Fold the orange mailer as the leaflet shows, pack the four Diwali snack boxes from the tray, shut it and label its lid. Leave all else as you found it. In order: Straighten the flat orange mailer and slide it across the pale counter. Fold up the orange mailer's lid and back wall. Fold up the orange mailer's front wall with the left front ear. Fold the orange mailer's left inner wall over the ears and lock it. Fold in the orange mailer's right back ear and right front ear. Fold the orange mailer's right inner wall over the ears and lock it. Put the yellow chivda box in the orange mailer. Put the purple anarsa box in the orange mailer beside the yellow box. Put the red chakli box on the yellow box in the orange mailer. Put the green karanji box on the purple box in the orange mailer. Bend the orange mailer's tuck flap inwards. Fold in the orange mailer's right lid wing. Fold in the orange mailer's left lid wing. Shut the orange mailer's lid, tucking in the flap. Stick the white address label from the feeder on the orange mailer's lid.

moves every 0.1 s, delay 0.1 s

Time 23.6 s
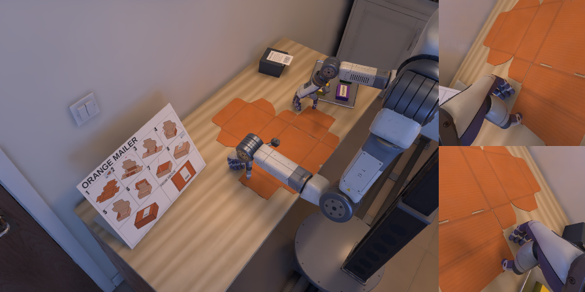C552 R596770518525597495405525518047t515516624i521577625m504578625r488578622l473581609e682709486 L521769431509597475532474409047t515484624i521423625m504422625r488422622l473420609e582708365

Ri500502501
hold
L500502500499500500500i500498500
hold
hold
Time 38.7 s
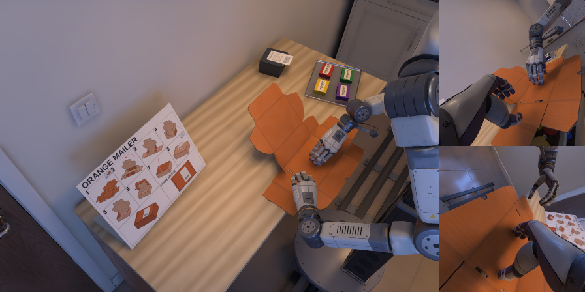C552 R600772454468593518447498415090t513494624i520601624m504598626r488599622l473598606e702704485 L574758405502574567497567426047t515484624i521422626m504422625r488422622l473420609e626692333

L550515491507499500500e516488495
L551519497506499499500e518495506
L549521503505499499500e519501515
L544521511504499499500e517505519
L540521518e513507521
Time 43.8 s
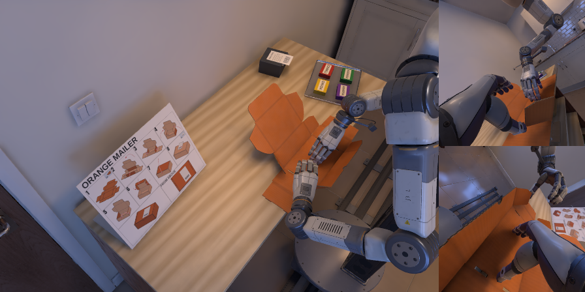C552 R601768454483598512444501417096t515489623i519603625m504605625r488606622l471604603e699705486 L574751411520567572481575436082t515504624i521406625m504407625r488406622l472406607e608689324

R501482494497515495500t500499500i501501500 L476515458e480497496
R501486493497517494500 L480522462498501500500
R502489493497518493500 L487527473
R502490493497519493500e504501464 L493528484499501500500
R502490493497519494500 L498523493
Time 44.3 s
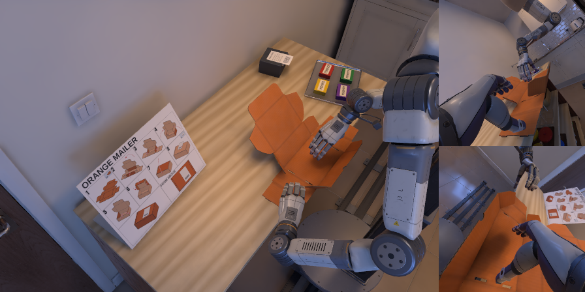C552 R602759451495599510425503434096t515487623i521606624m504606625r488607622l471604602e702706475 L562759392522569569479572434079t515500624i521406625m504407625r488406622l472406607e597689323

R502489493497519494500 L500515497
R503491492497518494500e501499480 L501508499
R502492491496518494500e500500493
R502495491496518495500e500500497 L500501501
R502496491495519495500e501499494
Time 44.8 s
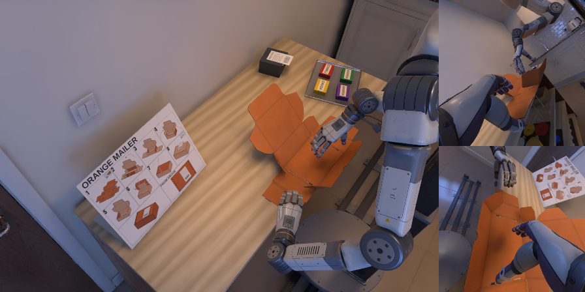C552 R604754447508600504408509462096t515487623i521606624m504606625r488607622l471604602e703706462 L562765390522569569478572434079t515500624i521406625m504407625r488406622l472406607e595692327

R503498489495519495500e502499496
R504499489495519496500e502499501
R504499489495519496500e502500503
R504499490495519496500e502499496
R503499490495519496500e501499494
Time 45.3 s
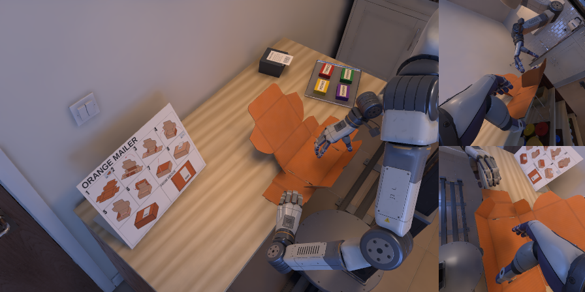C552 R605753442515599492401514490096t515487623i521606624m504606625r488607622l471604602e703706461 L562766390522569569478572434079t515500624i521406625m504407625r488406622l472406607e595692327

R503499489494519496500e501499497
R503501490495518498500e503499499
R503503491496518500500e506497497
R503506491497518503500e510495494
R503508491498518505500e514492486
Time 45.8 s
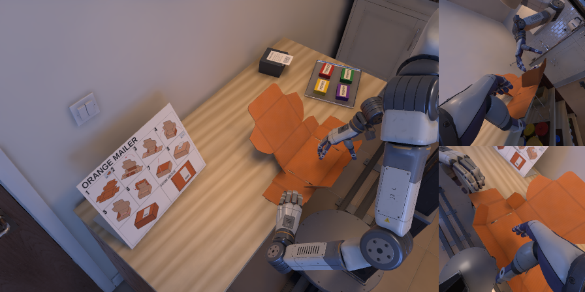C552 R607753436514596477405519523096t515487623i521606624m504606625r488607622l471604602e705705459 L562766390522569569478572434079t515500624i521406625m504407625r488406622l472406607e595692327

R503510491498518506500e516489477
R502511492499518507500e516487472
R501517493499516507500e512488474
R501523494500513506500e507491478
R501530496500509504500 L500500500
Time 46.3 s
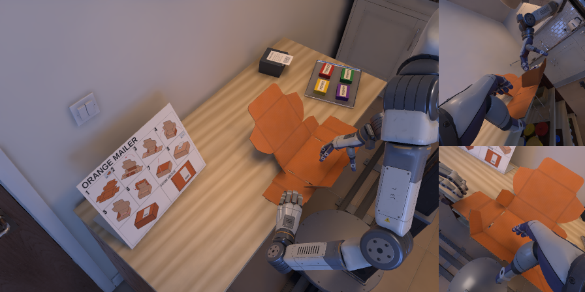C552 R607758431496596473415511551096t515487623i521606624m504606625r488607622l471604602e712700448 L562766390522569569478572434079t515500624i521406625m504407625r488406622l472406607e595692327

R501532498500505502500
R500529500
R500524500
R501519500
R502520499
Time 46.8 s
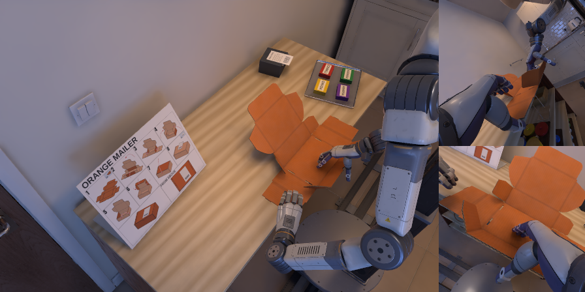C552 R607770431488596475419505559096t515487623i521606624m504604625r488606622l471604602e711699443 L562765390522569569478572434079t515500624i521406625m504407625r488406622l472406607e595692327

R501519500m499502501r498501500
Rm498503501
Rr497502501
hold
Rm498504502
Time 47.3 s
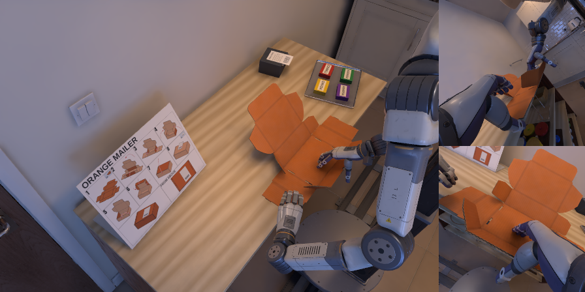C552 R607771431485596479420500560096t515487623i521606624m505604624r489606621l471604602e711698441 L563765390522569569478572434079t515500624i521406625m504407625r488406622l472406607e595692327

Rm497504502r496502500 L497502502
Rm497504502r496502500 L497505503
Rr496502500 L498507507
Rm497505501r496503500 L500509510
L502507513
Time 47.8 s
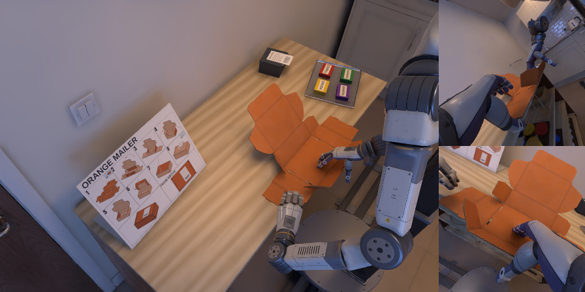C552 R607771430484596479420500559096t515487623i521606624m504605625r488606622l471604602e712698441 L563767390522569569478572434079t515500624i521406625m504407625r488406622l472406607e594693328

Rm498506501 L504504514
Rm498506501 L505497514
Rr496503499 L504490511
Rm498506501 L501485509499500499500t500502500i500498500m500498500r500498500l500497499
Rr496503499 L497481509499499497500
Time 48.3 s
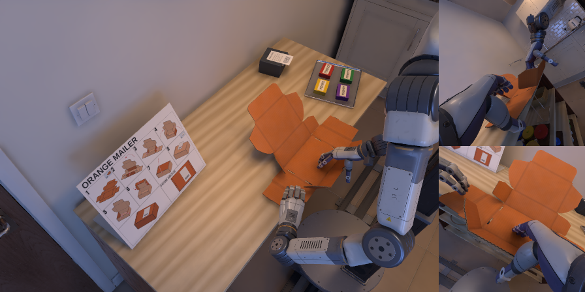C552 R607771430484596479420500559096t515487623i521606624m504605625r488606622l471604602e712698441 L566767396522569568478572434080t515501624i521406625m504407625r488406622l472406607e597694329

Rm498507501 L493480512498498494500m500498500e499492490
L488482515497497489500
Rm498508502r499500500 L483485517495497484500t499498500
L480488518494496482500t499497500
Rr499499501 L479489517494495481500
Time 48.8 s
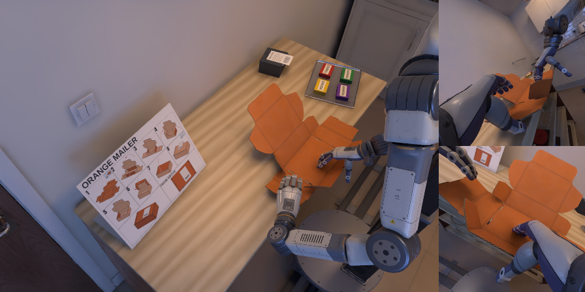C552 R607771430484596478419500559096t515487623i521606624m504605625r486609621l471604602e712698441 L563758402530569566490571430084t515504624i521405625m504405625r487404622l472403606e596691325

Rm498509501r500499501 L480490517494495480500t500497501
Rm497510501r502498501 L481492517493496481500t500502501i500496500m500496500r500496500l500497499
L482494516492495482500t500503501e482498501
Rm497510501r502497500 L484496515491495482500
Rm497511501r502497500 L485499515491495482500t501501500
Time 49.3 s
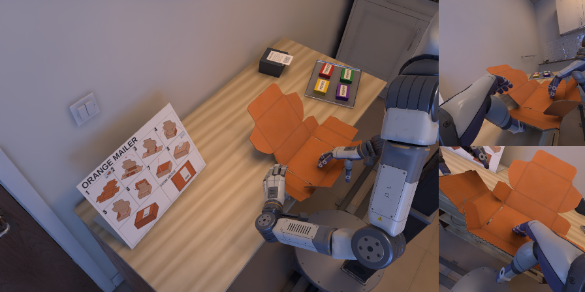C552 R607770430484596478420500559096t515488623i521606624m505604625r486609622l471604602e712698441 L555753410547565560518560422089t514506624i522401625m504402625r487401622l472402606e588691327

L486501515490495482500t501499500
Rm497512500 L486501515490495482500
Rm496512500r500501500 L485501515490495482500
L485501514490495482500
R500518501 L486501514489495482500t502498500
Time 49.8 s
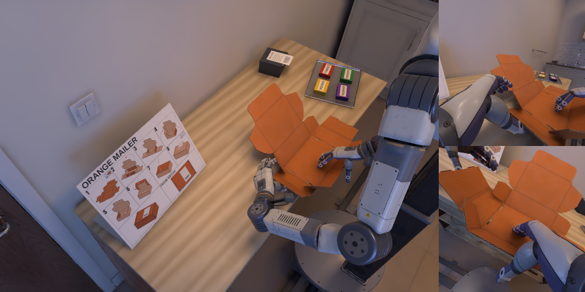C552 R607770430484596478420500559096t515487623i521606624m504605625r488606622l471604602e712698441 L550752416561558554540537416091t514507624i522401625m504401625r487400622l473402606e580690329

Rm496512500 L487502515489494482500t502497501
L489503514489494484500e482495502
L491504513488495485500t502497501
L494505513485495486500t502496501
Rm496513499 L497506513484495488500
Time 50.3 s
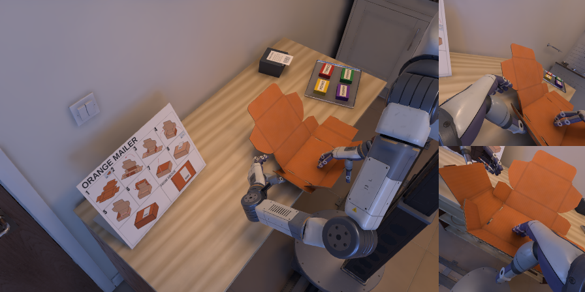C552 R607770430484596478420500559096t515487623i521606624m504605625r488607622l471604602e712698441 L546752422572548550554507416091t515506624i522401625m504401625r487400622l473402606e571688331

L498507512483495489500
L499508512483495489500
L499508512483495488500
L499508512483494488500
L499508512483495489500
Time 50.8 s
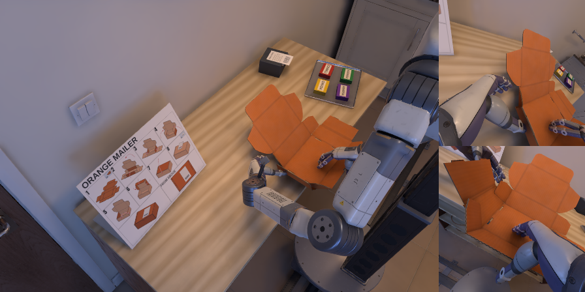C552 R607770430484596478420500559096t515487623i521606624m504606625r488607622l471604602e712698441 L546755428578547542558472424090t515505625i522401625m504401625r487400622l473402606e561683332

L500508513483496489500
R499518502t500505501i500495501m499498500r499495500l501497502 L501508515484498490500t502497500i499501500
R498517503494499492500m500495500 L505507518487502491500
R497517503493499491500t500506501i500494501m500494501r499494500 L509506522491508492500t502502500i500498500m500497500r500497500l499496498
R498516503t500506501m499497501r499495501l500498501 L512505523496514494500t502503500i500498501
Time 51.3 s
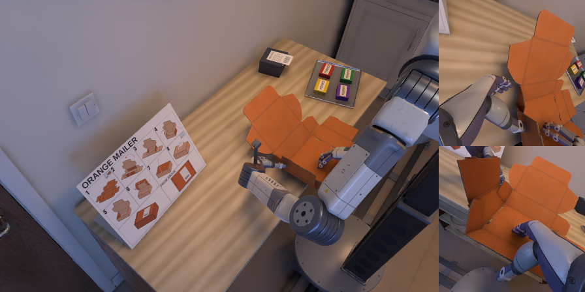C552 R607771431484596478420500559096t515491624i521601625m505604624r489605620l472602604e711698441 L549758434584543533554443438088t515504624i521401625m504401625r487400622l473402606e551681339

R499516502492498491500t500517502i500491501m499495502r499492501l500495503 L513503522501517496500t502503500i500497500
R499516502492498491500t501533501i499484502m499492502 L511500517504517498500
R500516500492499491500t502544497i499478502m499488502 L510498512506514499500t500494500i501505500m500505500r500510500l500504502
R501517499t502535496 L509496507507509499500t500494500i502501500
R502517498492499492500t502530489i500478495m500475500r499489502l500495502 L509495503508505499500m500505500r500504500l501504502
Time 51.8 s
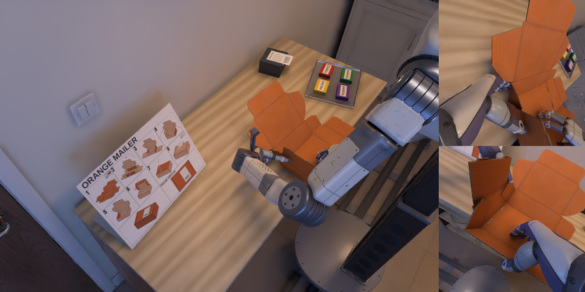C552 R604770433488596476420505559056t516521626i520584627m505599623r489599619l472595607e709700444 L554758441592538511534440427094t516507624i519397625m504399625r487399622l472399604e548687352

R503517498492498491500t501517492i500478494m500469500r499478502l500483502 L508494500508501500500t500494500m500505500r500502500l500504502e504500493
R503517497492498491500t500508495i500486495m499472500r499481502l500485502 L506494497508499500500t500492501i501507501m500502500e505498488
R503517498492499491500t499492502i500505501m499492501r499485503l500494500 L504494494508498499500t501492501l500502501
R503517497t498475504i501521503m500511501r499490503l500505499 L505494493508496499500t501491501i500509501m501505500r500503500l500502501
R503517497492499492500t498472504i501523503m500515502r499492503l500507500 L505494492508494500500t501492500i500507501m500505500r500503500l500502501
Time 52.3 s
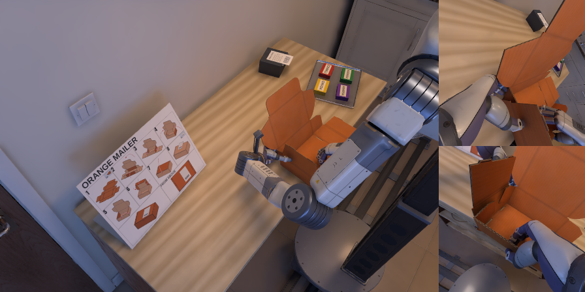C552 R602770434492596474420509559012t517538621i520561623m504569624r489592618l473579610e706702445 L557755440592535514531450419079t514496625i520402625m504403625r487407622l472406607e551687349

R504517497491499492500t498474501m500513501r498495503l500504500 L508495490510492500500t501493500i500508501m500506500r500503500l500503501
R504517497491499492500t499482499i500507500m500512501l500502500 L509495488511490500500t501494499i500507500m500506500r500504500l500503501
R503517497492499492500t500501500i500499500m500504502r498491504l500496500 L510496486512489501500t501499500i500505500r500504500l500504501
R503518497t501520499i500492499m500498501r498486504l500490500 L510496486512488501500t501499500i500505500m500506500r500505500l500504501
R503518497492499493500t502536495i500485498m500494500l500491500 L510497488510490500500t501498500i500505500m500507500r500501500l500505500
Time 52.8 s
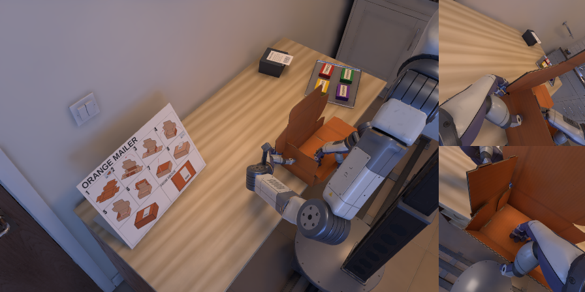C552 R601770435496596471420514559061t515505624i521583626m504579624r489587618l473585609e703703447 L561752436589532533544464417062t515486624i520410626m504408625r487410622l472410609e560687338

R504518497492499493500t504545488i499480497m500492499r499491503 L508497490507492500500
R505518496492499493500t503532489i499486497e492506514 L506497494505496500500t500497500i500505500r501501500l500502500
R505518497493500493500t502524493i500493499m500494500r499492503l500496500e492506516 Lt501496500i500505500m501507500l500501500
Rt501513497i500504501m500500501e493506516 Lt501495500i500506500
R503517499494500495500t501508498i500508502m500502501 L501502499t501495499
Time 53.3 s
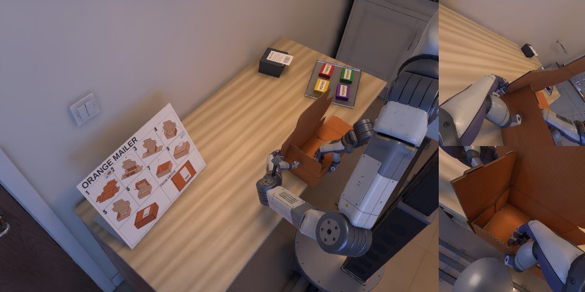C552 R600770435500595468421519558022t515528623i520562622m505568623r489575617l472576609e700705450 L563751433584529547554475419059t515485625i521412626m504409625r487410621l472416609e569688331

Rt501504499i500509502m499505502 L501503499499500499500t500495499i500506500m500509499r500502500l500503500
Rt501503500i500507501m499507503l500499500 Lt500498500i500504500
Rt501502500m500508503 Lt500502500i500503500m499507499
Rt501501500i501507501m500509503 Lt500503501i500501500m499506500
Rt501500500 Lt500504500m499505500
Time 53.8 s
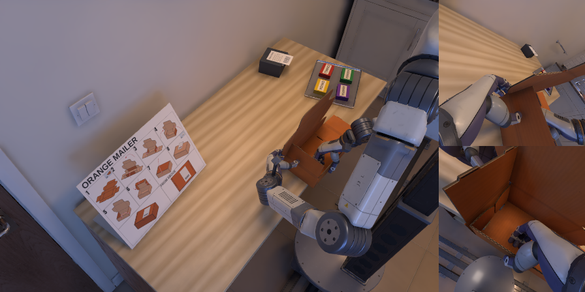C552 R599771436501594466421522557027t514524624i520568624m504564622r489565617l472572609e699706453 L563751433584528547554474419052t515482624i521416626m505412625r488412621l472419609e569688331

Rt501500500i500508501 L502502500498497499500t500504500r500502500l500499500
Rt500500501m500510504 L503501502496493499500t500505500i500501500m499504500r500503500l500496500
Rr499506504 L504500504494488499500t501506500r500504500l501496500
Rt501500500 L505500506493485499500t501506500i500499500r500502500l501497500
L506500506494483501500t501505500m500503499l500497500
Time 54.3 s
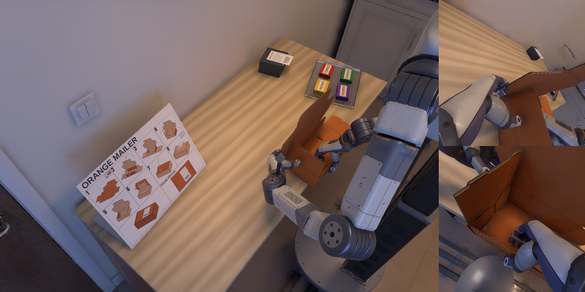C552 R599771436501594466421522557030t515522625i521569624m504564622r489565617l472572609e699706453 L564751435578531554562470428059t514488624i521416626m504413626r488415621l472415609e570687329

L507500506496482502500t502504500i500499500m500503499
L508500506497482505500m500503499l500499500
L509501505499482507500t503503501i500498500m500501500r500498500l500498500
L509502505500482509500t503502501
L509503504502484510500
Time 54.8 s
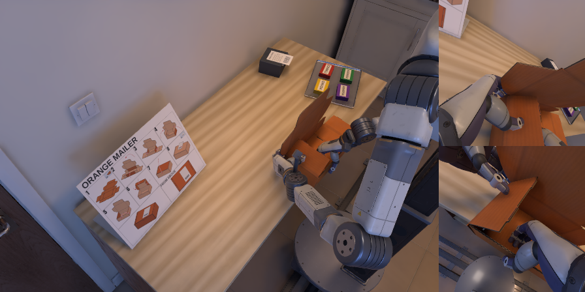C552 R599771436501594466421522557029t515522624i521569624m504564622r489564617l472572609e699706453 L566751438556539573583473451065t515494624i521414626m504414625r488414621l472411609e576684323

Rt500499500 L508503505504486512500m500501500r500503500l500503500
L507505504505487513500t499496500i500502500r500505500l500504500
L507507503505488515500t499496500i500502500r500503501l500501500
L507508502504490516500t498497500i500501500m500498500r500498501l500498500
L506509502503493518500t498499500i500499500r500495500l500496500
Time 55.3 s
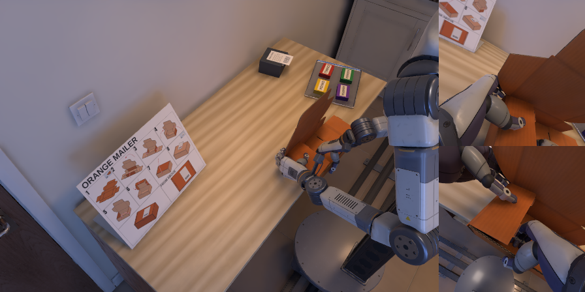C552 R599771436501594466421522557031t515521624i521569624m504564622r489565617l472572609e699706453 L567752439530541586595495470066t518495625i521413625m504414625r488416622l472413609e615694331

R506514498i500508502r499504503l500501500 L505509502503496518500t497500499i500498500m500498500
R506512498497500497500t500493502i500512503m500517505r499511505l499508500 L504507502503497515500t497501499l500498499e531503539
R505508499497501497500t500479502i501527503m500530505r499528506l499520498 L503505502502498512500t496507499i500494500m500494500r500494500l500494498e516501524
R504502500497502497500t500473500i500532501m500538503r499534506l500527495e501501506 L501504501499497506500t496509500i501493500m501494500e508499509
R502496501498503498500t500473496i501535497m499536502r499534503l500521494e500502511 L499504500496496500500t496509500m501494500e503498498
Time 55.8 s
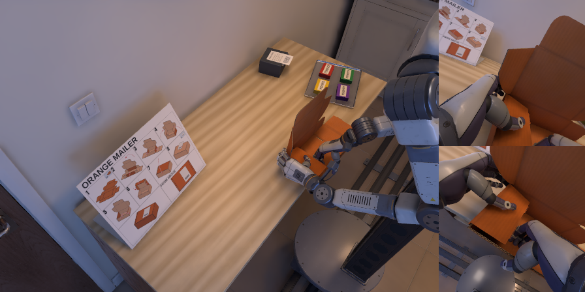C552 R600769435502594465422523558052t515508626i521576627m505574624r488570620l471586609e700706452 L568755440514541590595519476072t517496624i521408625m504408625r488409622l473409609e639697352

R501487505499503499500t500484496i500530493m499532499r499533500l501511495e503501511 L497505499492494496500t496507499i501497500m500499500e500495487
R503477506499502500500t500493498i500511497m499528497r499529497l500505497 L496506499489491493500t496505499e497493482
R509463506500500502500i500501500m500510498r499518496 L497505498488489492500t497500500m499500500r500503500l500502501
R516455507502498503500i500496502m500498501r500504499 L498504497488488491500t499488502i500506501m500502500r500504500l500503501
R522459515502496503500m500493502r500498500 L499503497489488492500t500473501i499514501m500506500
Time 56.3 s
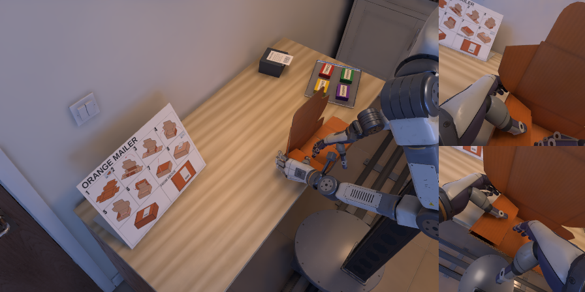C552 R603757437499594466424522561096t515487623i521609623m504614623r487611620l472601604e704705455 L567757439507553584599506488086t516505624i521403625m504406625r488408622l472406608e638694345

R525469525502495502500m500494501r500495501 L498503498489488492500t501459498i499521501m501510500e464500473
R526482538501495500500 L498504499490488493500t501458493i499521499m500511499r500502500l500501500e472501484
R528491545501495499500 L500505499491488493500t500467491i500521497m500513498r500504500l500503501
R531495548501495499500e529479553 L503506498492488492500t498479492i500522496m500515498r500515500l500515501
R533496548501495499500e529473557 L504506497492488492500t496489496i500518497m500513499l500515501
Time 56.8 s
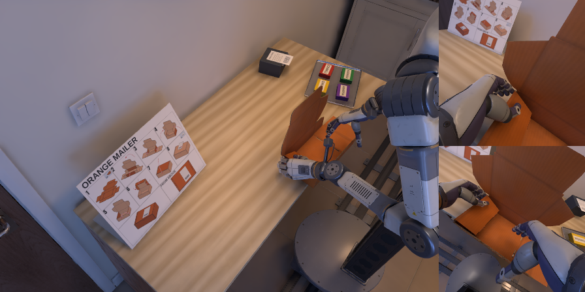C552 R616746453500595468419519555096t515487623i521606624m504606625r487607621l472602604e717699468 L566758438499566575599492509027t522464621i521422625m504421624r488413622l472411609e624694335

R531497548501495499500 L504507498493489493500t495498499i500512498m500506500r500512500l500509500
R528501547501495499500 L504508498494489493500t493512502i500503499m500497501r500502500e504506511
R523511544501494498500 L503508499495489493500t493521504i500496501m500492502r500497500l500496500e498506508
R516522539501494496500 L503508499496490494500t492522504i500495501e494506507
R509533533502494495500 L502507500496490495500t492517502i500495501e493507508
